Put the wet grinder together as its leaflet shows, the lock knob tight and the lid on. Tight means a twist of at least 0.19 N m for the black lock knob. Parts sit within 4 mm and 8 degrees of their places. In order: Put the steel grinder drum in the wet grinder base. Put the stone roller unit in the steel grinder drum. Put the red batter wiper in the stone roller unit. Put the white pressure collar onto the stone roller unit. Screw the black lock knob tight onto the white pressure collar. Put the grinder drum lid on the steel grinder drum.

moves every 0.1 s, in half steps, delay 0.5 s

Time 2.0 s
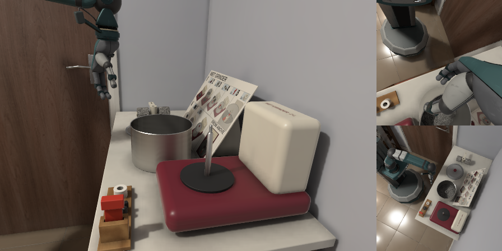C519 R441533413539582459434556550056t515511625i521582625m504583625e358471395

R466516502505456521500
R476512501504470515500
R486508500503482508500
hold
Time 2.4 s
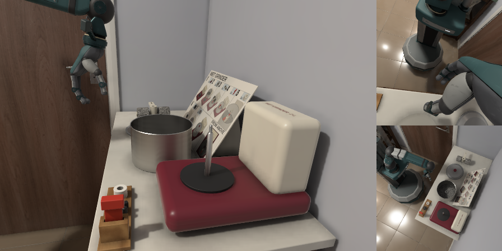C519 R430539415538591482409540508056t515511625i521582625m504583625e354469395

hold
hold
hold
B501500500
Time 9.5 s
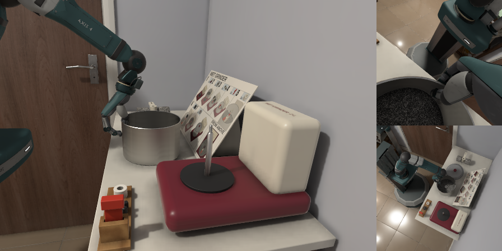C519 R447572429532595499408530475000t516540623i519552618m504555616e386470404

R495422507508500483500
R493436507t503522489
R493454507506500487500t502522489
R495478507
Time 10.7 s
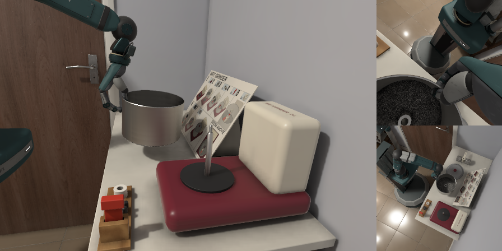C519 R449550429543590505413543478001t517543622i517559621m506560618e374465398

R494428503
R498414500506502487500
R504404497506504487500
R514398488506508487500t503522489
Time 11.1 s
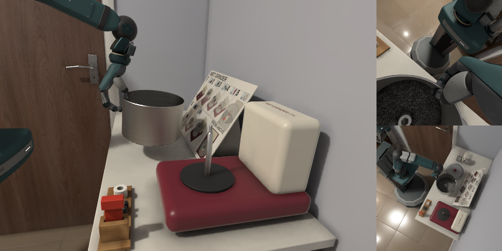C519 R449548429543590505412543478001t517543622i517559621m506560618e374465397

R523400479506512487500
R541412467506516487500t502522489
R554430455504520486500t501522489
R563456446504522488500
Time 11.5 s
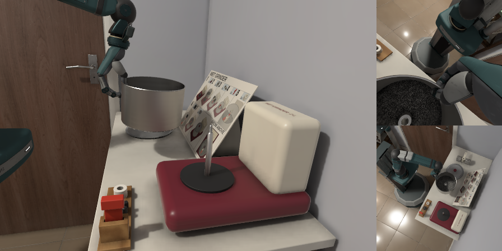C519 R450533428544590505413544479001t517543621i517559621m506560618e371464396

R568474442504524488500t500522489
R568484438504524488500
R567488434502522486500
R564494430502522486500
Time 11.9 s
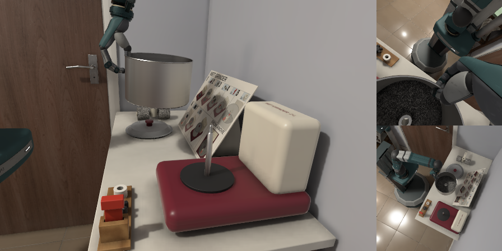C519 R458515420546589502412545488001t517543621i517559621m506560618e377466395

R560496429502520486500
R551496434502518486500
R544494441500516486500
R532494452500514488500
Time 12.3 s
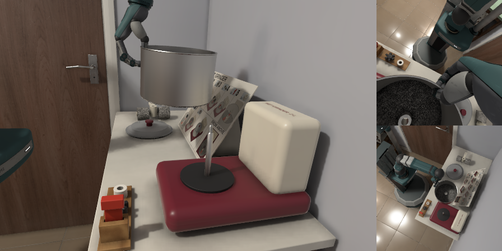C519 R473512405545589494411545503001t516543621i517559621m506560618e391471394

R527494463500510488500
R517492476500508486500
R512490485
R504488497500502488500
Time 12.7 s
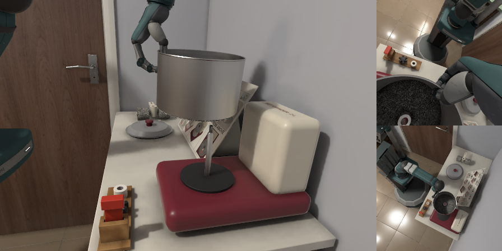C519 R486514388544589487412545515001t516543621i517559621m506560618e403478389

hold
hold
hold
R498496504499500490500
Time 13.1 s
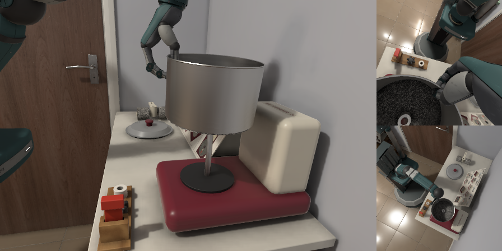C519 R491515379543589484414546522001t516543621i517559621m506560618e409482386

R498508502499502492500
R498512504499502492500
R497512506
R497514506
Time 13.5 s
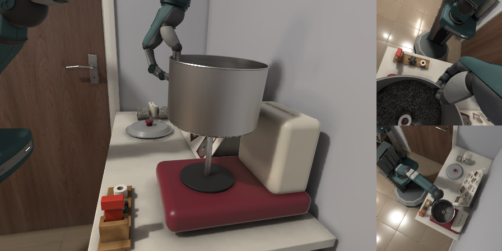C519 R492516379543589484414546522001t516543621i517559621m506560618e409483386

R497516508
R497514508
R497510508499500490500
R497500508
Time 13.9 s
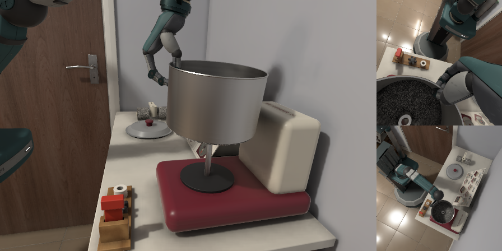C519 R492520378541590484413544523001t516543621i517559621m506560618e409482386

R497492508
R495486507
hold
R495488507
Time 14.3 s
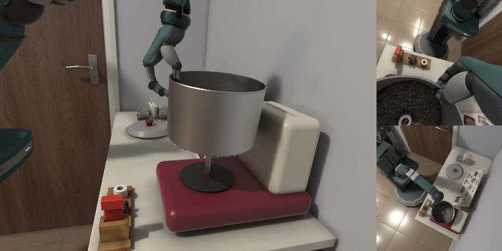C519 R492526378542589484413544523001t516543621i517559621m506560618e408481386

R495508507
R495532507500500488500
R495550507
R495560507500500488500
R495562505500500488500
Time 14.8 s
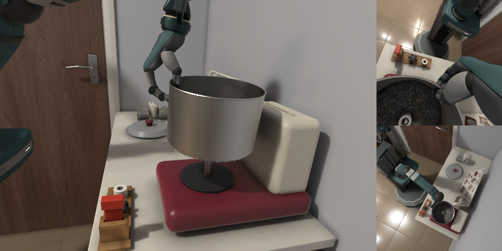C519 R492528378541590484413544523001t516543621i517559621m506560618e407481386

R493554505
R494536503
R494520503499500494500
R493504505500500498500
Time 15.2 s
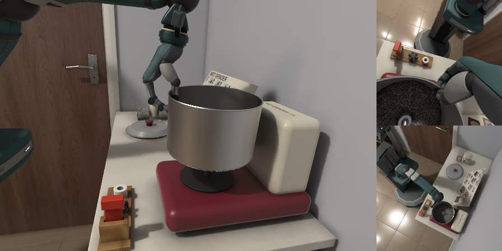C519 R492538378543589484414546522001t515543621i517559621m506560618e405479386

R493496505500500500500
R496494503500502502500
R494496503500502502500
hold
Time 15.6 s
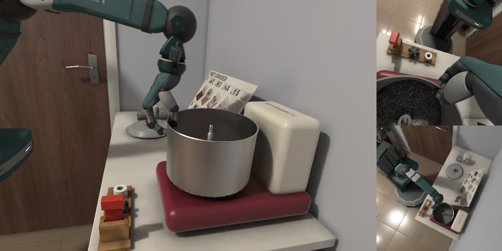C519 R491551378544589484414546522001t515543621i517559621m506560618e406480386

Rt505522489
hold
Rt505522489
R498500500t504517492i502488494m500492495
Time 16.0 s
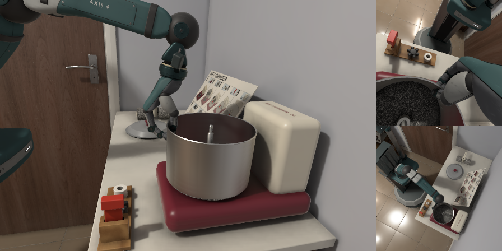C519 R491552379539591483412542523000t515543622i518556620m506558618e408481386

Rt501506498i500496499m500497499
R498498498t499499500i500502501m500501501
Rt499498500i499504501m500504501
Rt500496500i499505501m500505501
Rt500474501i499523504m500517504
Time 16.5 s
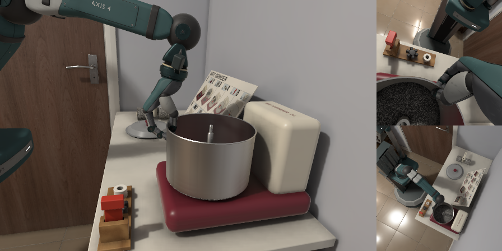C519 R490552379539591483412542523000t516542622i518555620m506557618e408481386

R500500500t500469501i501523504m499515505
Rt500479501i501517503m499514505
Ri501506501m499507502
Ri503502501m500505502
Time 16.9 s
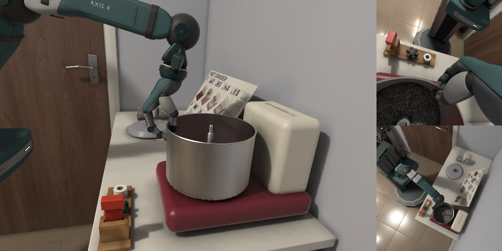C519 R490552379540590483413543523004t515539622i518557620m506559618e407481386

Rm500503501
hold
hold
R500498500
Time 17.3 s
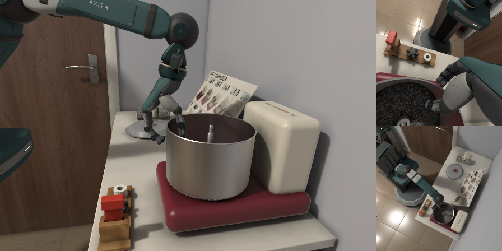C519 R490552379540590483413543523051t515512624i518580625m504577624e407481386

hold
R500498500
R500494500
R500476500
R500454502
R499428504
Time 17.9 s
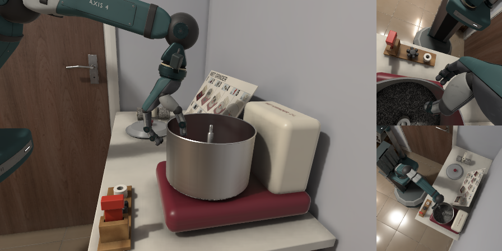C519 R490552379540590483413543523054t515512624i521581626m504581625e407481386

R496412514498506498500
R489426553493524489500
R480452594490542483500
R474476620493552479500
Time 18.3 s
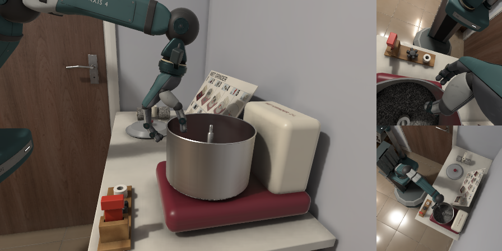C519 R490547379540590483413543523054t515512624i521581626m504581625e407480386

R474490624497558475500
R474496626501560476500
R471498627507562477500
R473498628513564477500
